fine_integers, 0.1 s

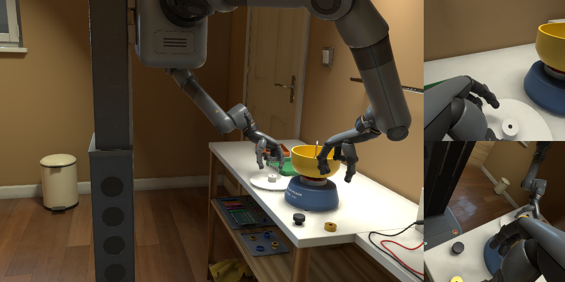R 464 -236 920, 0 1 -100, -41 91 1, 53, tips 17 12 124, 27 82 125, 6 82 124, -13 40 67. L 432 133 820, -7 -54 -84, -100 1 7, 34, tips 17 -12 124, 27 -80 125, 6 -44 75, -13 -40 66. Base. Camera -82 -1092 1248, 23 94 -25, 97 -22 3
46427,-23556,92004,6630,-30698,-129,5338,1728,1170,12389,2671,8156,12489,560,8162,12439,-1311,4028,6658,43170,13273,81973,18886,-18580,4729,3373,1709,-1192,12369,2659,-8037,12490,560,-4392,7499,-1311,-4027,6644,0,0,0

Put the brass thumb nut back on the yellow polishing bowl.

46327,-24102,87181,7311,-30552,17,5316,1741,1181,12391,2637,8094,12455,560,8122,12434,-1321,4037,6610,43167,13288,81936,18882,-18577,4731,3374,1697,-1201,12370,2651,-7998,12489,560,-4391,7554,-1313,-4028,6673,-6,0,-2
